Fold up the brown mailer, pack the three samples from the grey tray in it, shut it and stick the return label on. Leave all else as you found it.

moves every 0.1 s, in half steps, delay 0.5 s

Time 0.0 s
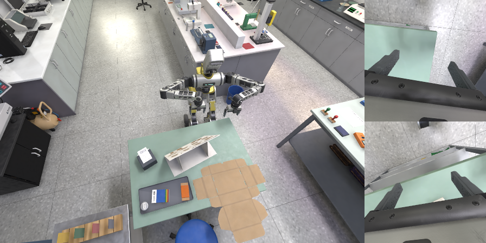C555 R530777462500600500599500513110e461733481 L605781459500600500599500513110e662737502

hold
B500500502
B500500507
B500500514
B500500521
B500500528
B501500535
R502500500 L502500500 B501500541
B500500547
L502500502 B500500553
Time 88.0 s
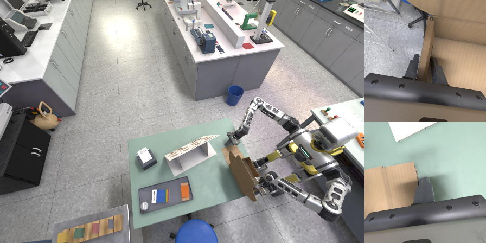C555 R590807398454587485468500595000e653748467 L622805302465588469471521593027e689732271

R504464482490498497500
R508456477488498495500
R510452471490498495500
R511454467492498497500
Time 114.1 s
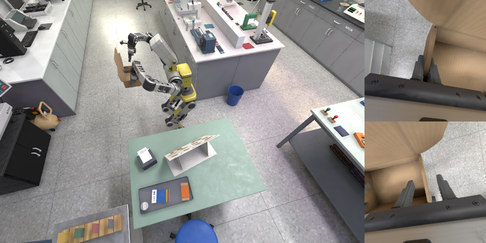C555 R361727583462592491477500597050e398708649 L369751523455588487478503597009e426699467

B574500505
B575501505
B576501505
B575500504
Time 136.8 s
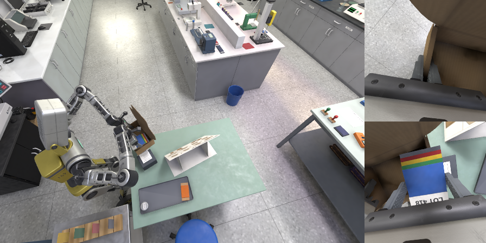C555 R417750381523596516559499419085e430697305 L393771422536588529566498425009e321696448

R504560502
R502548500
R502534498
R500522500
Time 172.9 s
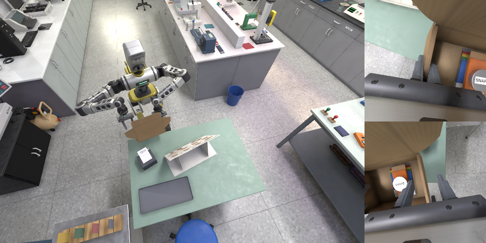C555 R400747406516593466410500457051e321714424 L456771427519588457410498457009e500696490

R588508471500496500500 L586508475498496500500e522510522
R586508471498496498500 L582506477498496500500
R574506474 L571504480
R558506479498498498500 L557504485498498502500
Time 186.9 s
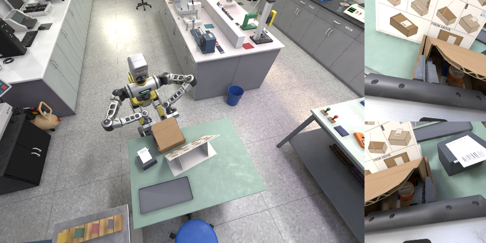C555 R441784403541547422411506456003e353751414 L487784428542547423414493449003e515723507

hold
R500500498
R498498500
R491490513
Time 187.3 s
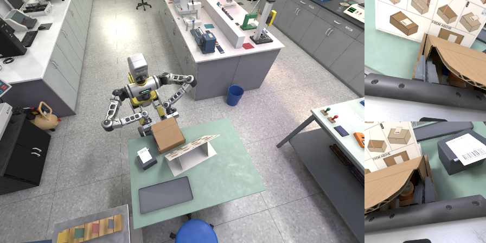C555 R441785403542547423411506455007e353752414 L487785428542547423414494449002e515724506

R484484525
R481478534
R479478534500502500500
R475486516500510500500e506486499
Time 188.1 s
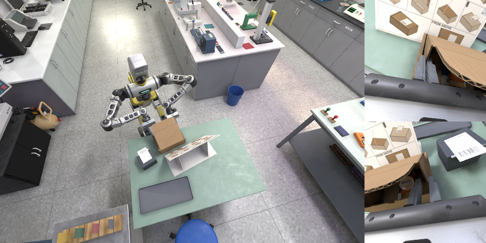C555 R437782409542549424411506455016e352751414 L487785428542547423414494449002e515724506

R456482454504484504508e395478519
R464462451511478507500e396468527
R481444459519482512510
R498434472525488516500
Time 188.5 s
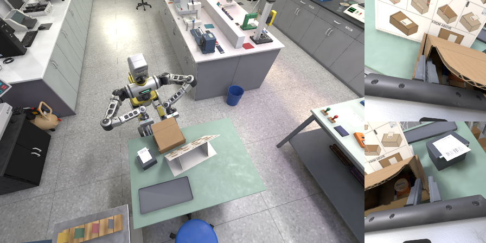C555 R431780408533548419406507466016e352749414 L487785428542548423414494449002e515724506

R511430483530494518512
R521434488530496520500
R529442488530496522517
R553468482528496518500
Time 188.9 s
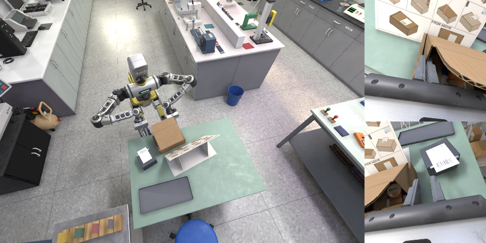C555 R424775399538554425410505457034e336743417 L486785428542548423414494449002e515724506

R578498477521498512513
R590528474511500509500e596492492
R590546472504500504514
R590554472
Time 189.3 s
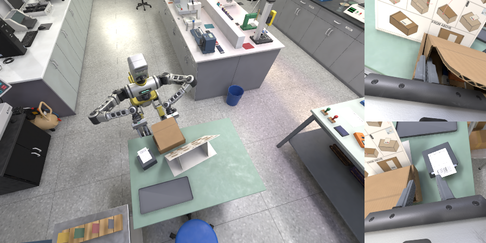C555 R427759395531576442412501453063e339731418 L486785428542548423414494449002e515724506

R592556474502500500512
R592556474
R586556475500500500507
R571558480
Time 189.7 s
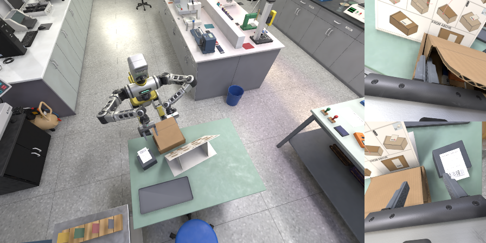C555 R442761390526583451412500452089e355728417 L486785428542548423414494449002e515724506

R553560486500500500500
R529558490
R514556495 L502504500502500502514
R504552498
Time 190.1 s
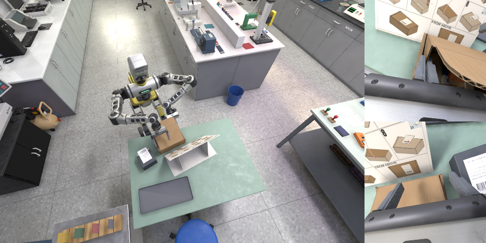C555 R462772385526584453412500452110e374733418 L486785428542548423414494449002e515724506

R500546498
R498530500
hold
hold
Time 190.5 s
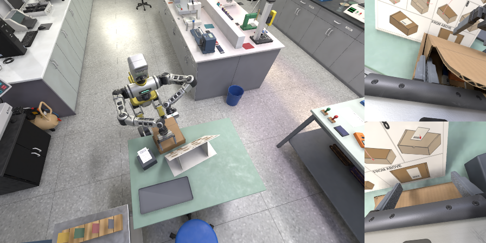C555 R471784382525585454412500452109e386739421 L486785428542548423414494449003e515724506

L493492513
L484482527
L481476536
R500506500 L483478538500498498500e497480508
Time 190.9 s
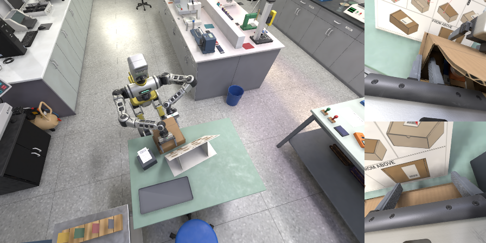C555 R472791382526585454412500452109e387744420 L487785428542549423414494449016e516724506

L501486530500490500500e494484502
L520496522500482500500
L530500518500480500500
L534500517500482500500
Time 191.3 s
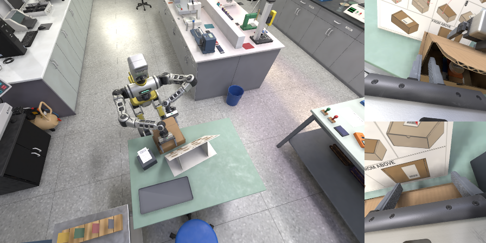C555 R472791382526585454412500452109e387744420 L484783432542549423414493449016e516723507

L549492514502498500500
L563484515502516504509
L552472520503516516500
L524466526506508526510e529514608
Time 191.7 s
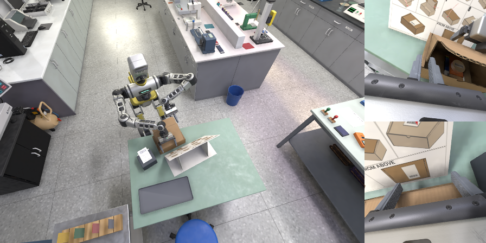C555 R472791382526585454412500452109e387744420 L486780438548548427419494442016e515720509

L498464526509500531500
L486468527509494535509
L478468526511492535500
L476468528511490535510
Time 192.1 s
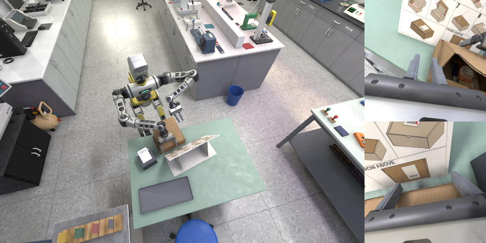C555 R472791382526585454412500452109e387744420 L497778441546550427418492443025e521722521

L478466528511490535500
L478468526511490535509
L476468526511490535500
L470468523513490535508
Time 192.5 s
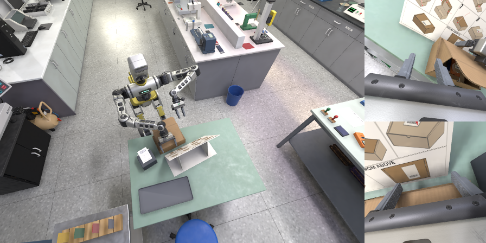C555 R472791382526585454412500452109e387744420 L496770447533564430422476442044e525723538

L453470508511490533500
L429472490508492529500e483458463
L413484467506496520500e470444432
L407494450e458440409
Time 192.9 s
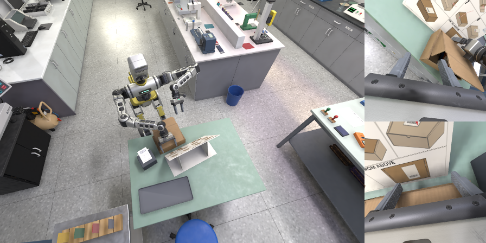C555 R472792382526585454412500452109e387744420 L491763453519576438435462434063e524721544

L405500440502500502500
L405500440
L407502440
L413504441
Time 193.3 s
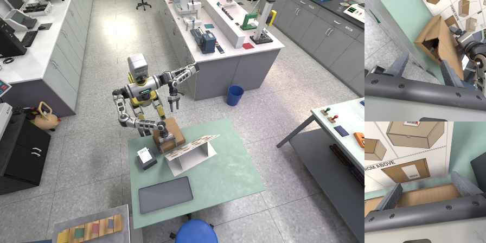C555 R472792382526585454412500452109e387744420 L479757453505583444449454428071e522717542

L435514445e446486432
L464522451e462498451
L487530459
L499532466
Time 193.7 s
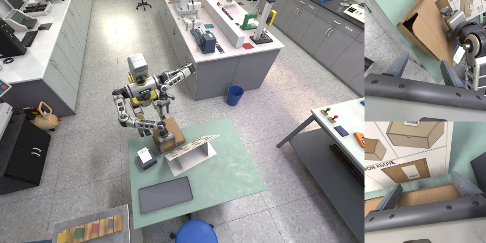C555 R472792382526585453412500452109e387744420 L459756441504584445450454427071e512705521

L502520480
hold
L502500500
hold
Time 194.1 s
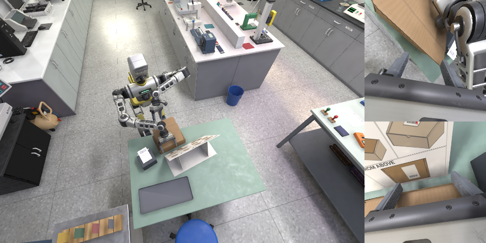C555 R472792382526585453412500452109e387744420 L447760430503584445450454427071e500702506

L500504502
L497522506
L493546515
L488568523
L485582531
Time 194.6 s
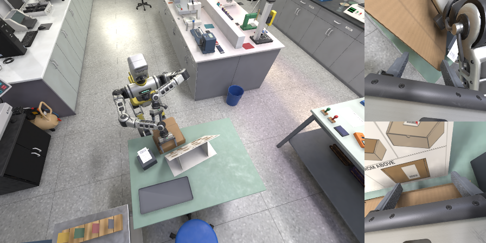C555 R472792382526585453412500452109e387744420 L447763426503583445450454427071e499704502

L484588529500500500500e492520473
L488588523e489524469
L491574515
L495560508
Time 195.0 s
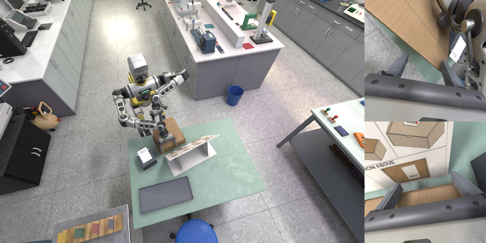C555 R472792382526585453412500452109e387744420 L446768427503583445450453427071e499705501

L500548500
L504540496
L507530491500506500500
L511524489502514500500e510512501
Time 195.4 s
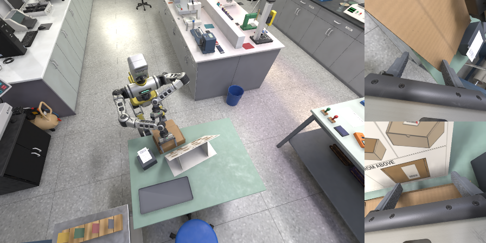C555 R472792382526585453412500452109e387744420 L443786433503583444450453427071e498709496

L515518485502522500500e517506511
L517510483502528498500
L514494479502532498500
L512476477502536498500
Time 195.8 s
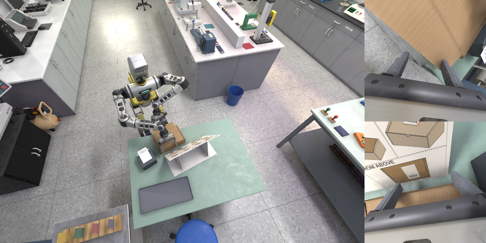C555 R472792382526585453412500452109e387744420 L443796434503583444450453427072e498716491

L508470481500536498500
L507468485498534498500e510480525
L509466485498524500500e506480522
L510464481498512500500
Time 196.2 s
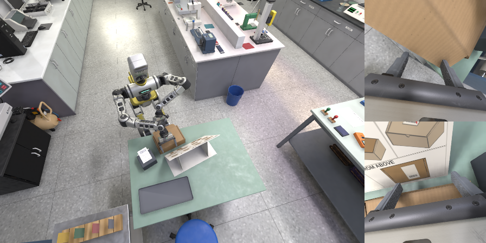C555 R472792382526584453412500452109e387744420 L445800431492583445437453438071e503717494

L510464479498506498500
R501502506 L510464477498502498500
L512466475498492500500
L512472475498480500500
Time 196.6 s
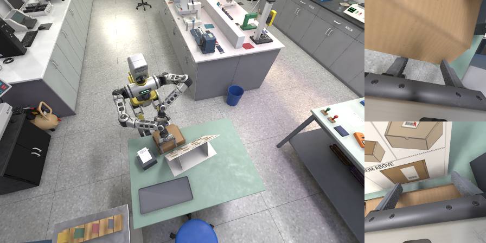C555 R472792381525584452412500453109e387744420 L446795429480584449425454453071e505715498

L513488483498472498500
L513502489498466498500
L511508491498462500500
L507506489498464500500e466484481
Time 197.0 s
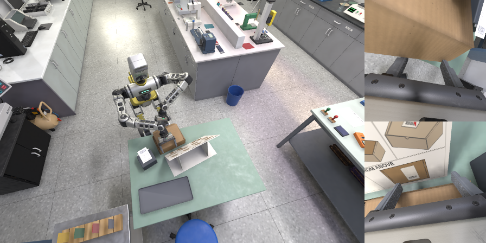C555 R472792382526584452412500453109e387744420 L447789426478584450422454457071e505712501

L505504488500466500500
L503502486500468500500
L503502488500474500500
L503502492500482498500
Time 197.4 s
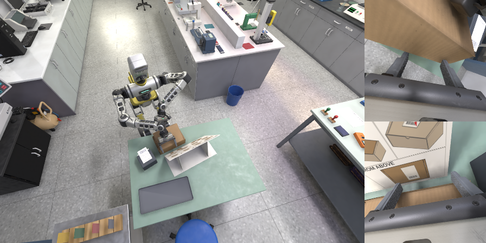C555 R472792382526584453412500453109e387744420 L449787424489583446433454442072e500708498

L504506496500488498500
L502512498500494500500
L502520502
L500522502
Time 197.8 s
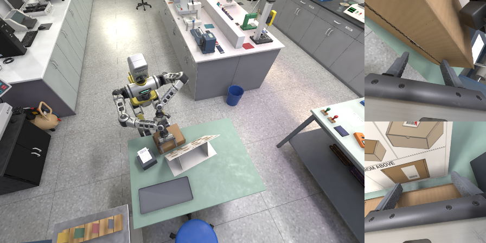C555 R472792382526584453412500453109e387744420 L449788422500583445446453430071e496707495

L500520504
L499518506
hold
hold
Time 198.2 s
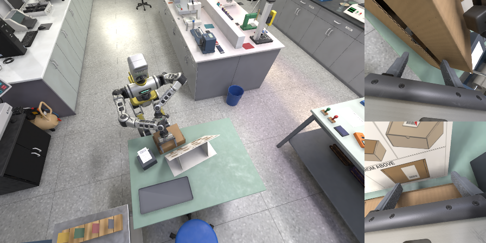C555 R472792382526584453412500453109e387744420 L449789422505583445452453426071e493707493

hold
L499498516e497488506
L499496536e505486516
L522490550e541502535
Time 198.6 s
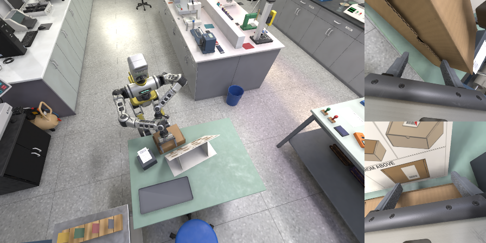C555 R472792382526584453412500453109e387744420 L448793423504583445452453426071e493709491

R500504502498500500500 L553486554e567508557
R500502500490500497500 L577484554e583514577
R500500500481500490500 L586482549502502498496e584520589
R500498498475500486500 L594480542505506494500e566510595
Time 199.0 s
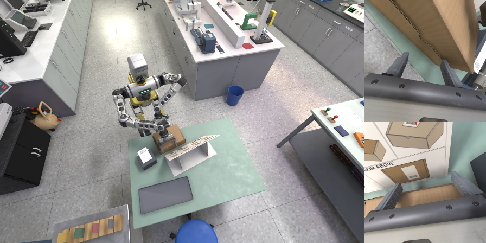C555 R472792382526584453412500453109e386744420 L448794425505583445452453426071e493708492

R500498498473500486500 L591476533509514489493e550508592
R500500500471500486500 L576472518513520485500e530504568
R500502500471500484500 L563472505517522483493
R500504500471500484500 L552472496518524480500
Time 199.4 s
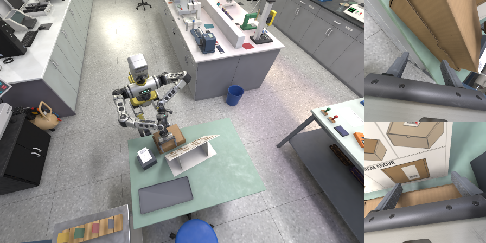C555 R472791382527582450412500453110e386744420 L457791436505583445453453426071e505709503

R500506500473500486500 L550474494518526480493
R500508500475500486500 L550474494518526480500
R500508500479500490500 L550472494518526480493
R500512500490500495500 L547472492518526480500
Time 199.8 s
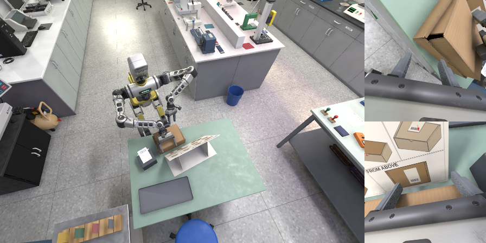C555 R472790382535568435412500453109e381744418 L476786443506586449443461428060e517712522

R500514500496500498500 L546474494516526481496
L540478495513522485500
L532484495511514489500
L518494497505508494500
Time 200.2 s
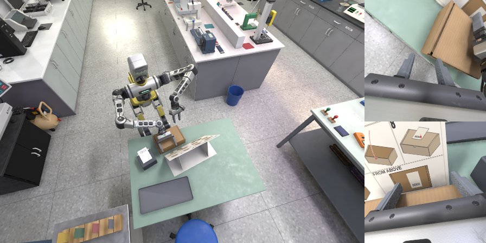C555 R472789382541548423412500453109e379747417 L487780442510591459426479436046e517711525

hold
hold
hold
hold
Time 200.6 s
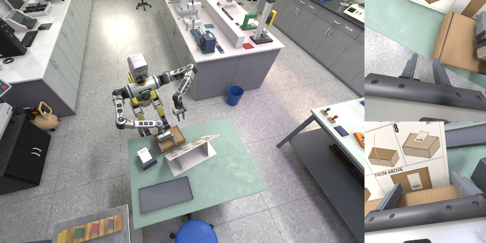C555 R472789382543543420412500453109e379749417 L497774441515594469413498451035e516710524

hold
hold
L502502496
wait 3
R490484497500498502500e488480497 Le500500498
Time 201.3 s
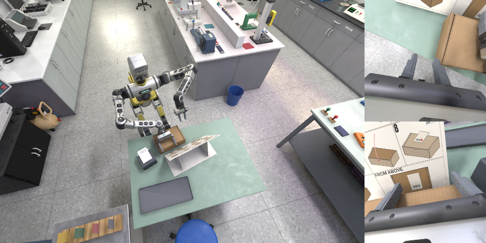C555 R472789382543543420412500453109e379749417 L498774441516594469412500453035e516710524

R477454494499496506493e473460494
R449430492487486515500e439446489 Le496492498
R421436495480476528484e409442490
R401454494473468536500e387444495 L498498500
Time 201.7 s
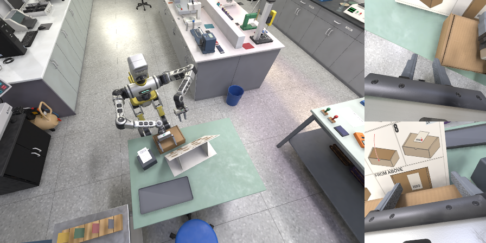C555 R472789382543543420412500453109e379749417 L498774441516594469412500453035e516710523

R393470497471462543491
R389478497470462547500
R389480497470462547491
R400482500470462545500e381474538
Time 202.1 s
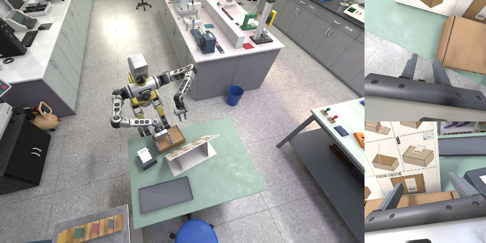C555 R464779381545543421416490447093e372742416 L499774441516594470412500452035e516710524

R408484502470462545491e389488543
R422490503470462545500e401516540
R432494502470462545491e415528539
R442496503470462547500e431526538
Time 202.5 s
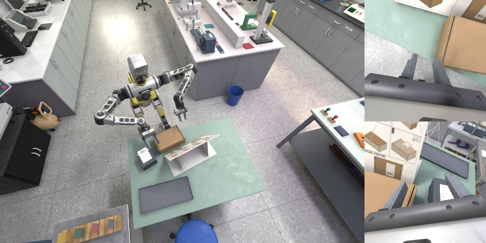C555 R441773380552541425441454433075e347732417 L498774441516594470412500453035e515709524

R450502502470462545493e447522535
R460526501473466540500e460526525
R468548499477472534500e473528516
R482560498486482521500
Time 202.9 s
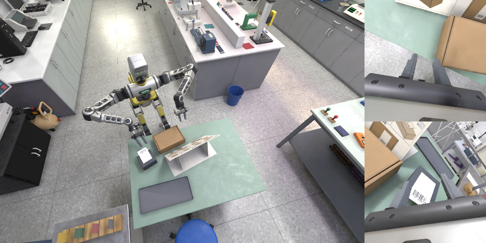C555 R423770381559543432480426436058e323730425 L498774441516594470412500453035e515709524

R494558497495492508500
R502536500498498502500
R502512500
hold
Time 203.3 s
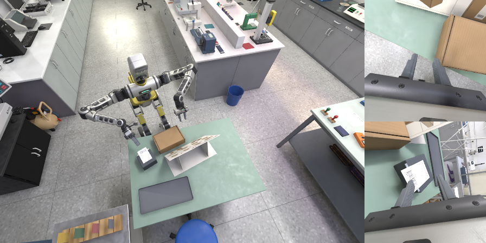C555 R413773381562548438520414453050e310736432 L498774441516594470412500453035e515709524

hold
R507506493
R515512487
R519514482
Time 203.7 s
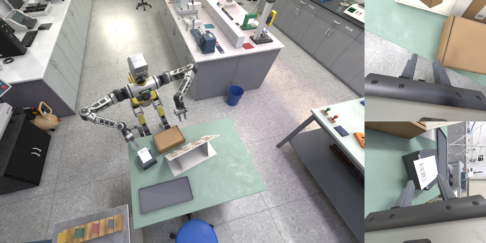C555 R412783381562549439528413459050e309740432 L498774441516594470412500453035e515709524

R519514484
R519514484
R517512487
R509506491
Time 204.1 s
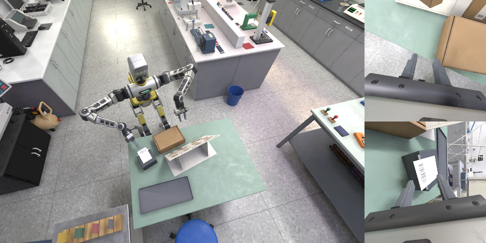C555 R413784379562549439528413459050e311740431 L498774441516594470412500453035e515709524

hold
R500500500
R500500502500500500460
R500500502500500500460
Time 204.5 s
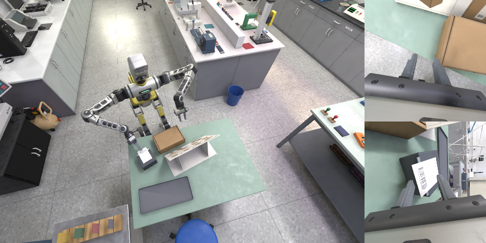C555 R417786376562549439528413459050e315740428 L498774441516594470412500453035e515709524

R500500500500500500466
hold
hold
hold
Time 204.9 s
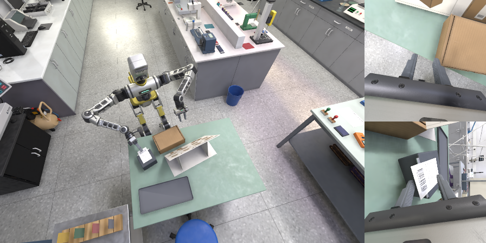C555 R417787375562549439528413459048e316740427 L498774441516594470412500453035e515709524

R502478496
R501450494
R506424498
R510416505
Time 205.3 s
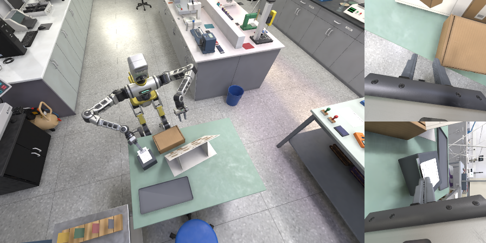C555 R417786376562549439528413459000e316740427 L498774441516594469412500453035e515709524

R530420518500502500500
R549436534e539458487
R567462553500504500500e560460477
R578486566500506500500e576464472 L500500496502500500500
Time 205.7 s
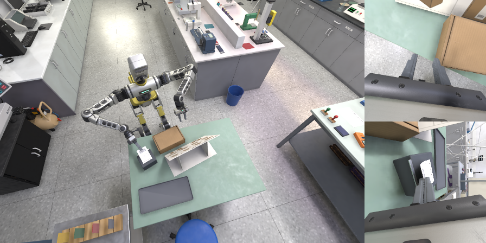C555 R418780375562549439528413458000e316738427 L499774441516594470412500453035e515709524

R584500571500506500500e590472468 L494502478
R584504571500506500500e600472474 L486500455504500502500
R584504569500506500500 L480500429504500504500
R582502569500504500500 L475500412506500503500
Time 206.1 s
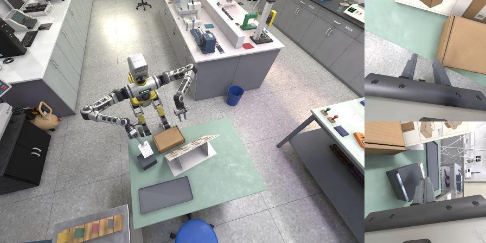C555 R425764380561549438527414458000e319730427 L498774441516594470412500453035e515709524

R580504568500504500500 L472500406506500503500
R571510560500504500500e605488503 L472500408506500501500
R552522540 L480500423504500502500
R526532518500502500500 L485500443502500502500
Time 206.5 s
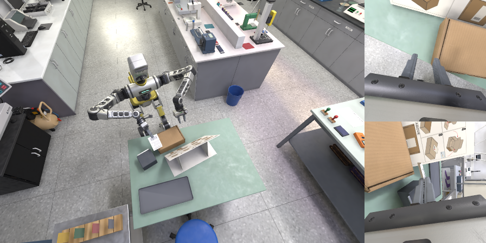C555 R445764397558550435525414457000e344722420 L496774432515595472412500452035e512709514

R508524505 L491498469
R502508502
hold
hold
